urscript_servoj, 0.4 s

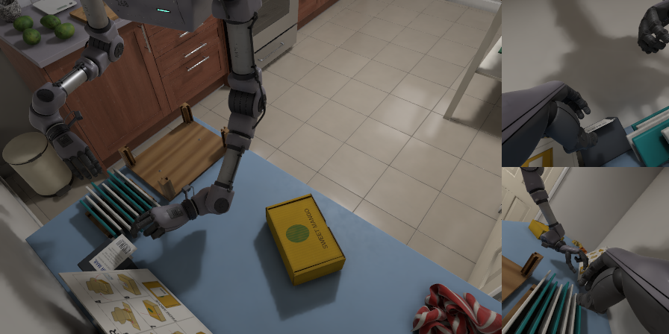R joints -18 18 115 74 -69 -71, 332 -158 175, 15 40 -91, 31 85 42, 12, tips 15 33 125, 22 60 125, 5 60 126, -12 61 121, -31 62 110. L joints -6 2 64 135 -50 -133, 429 57 96, 67 -55 -50, -50 18 -85, 35, tips 15 -22 124, 23 -72 125, 5 -71 125, -11 -40 66, -27 -38 59. Torso joints 736. Base. Camera 706 591 963, -55 -30 -78, -41 91 -6
servoj([-0.3138, 0.3076, 2.0040, 1.2922, -1.2057, -1.2441]) # right
rq_move(222) # right
set_thumb([0.015, 0.033, 0.125]) # right
set_index([0.022, 0.060, 0.125]) # right
set_middle([0.005, 0.060, 0.126]) # right
set_ring([-0.012, 0.061, 0.121]) # right
set_little([-0.031, 0.062, 0.110]) # right
servoj([-0.1030, 0.0301, 1.1099, 2.3646, -0.8808, -2.3197]) # left
rq_move(163) # left
set_thumb([0.015, -0.022, 0.124]) # left
set_index([0.023, -0.072, 0.125]) # left
set_middle([0.005, -0.071, 0.125]) # left
set_ring([-0.011, -0.040, 0.066]) # left
set_little([-0.027, -0.038, 0.059]) # left
set_torso([0.736])
set_base([0.000, 0.000, 0.0000])

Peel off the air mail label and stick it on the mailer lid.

servoj([-0.3120, 0.3088, 2.0033, 1.2930, -1.2059, -1.2436]) # right
rq_move(221) # right
set_index([0.022, 0.061, 0.125]) # right
set_middle([0.005, 0.061, 0.125]) # right
set_ring([-0.012, 0.062, 0.122]) # right
servoj([-0.0387, 0.0131, 1.0079, 2.3739, -0.9023, -2.3596]) # left
rq_move(166) # left
set_thumb([0.015, -0.023, 0.124]) # left
set_index([0.023, -0.071, 0.125]) # left
set_little([-0.027, -0.038, 0.060]) # left
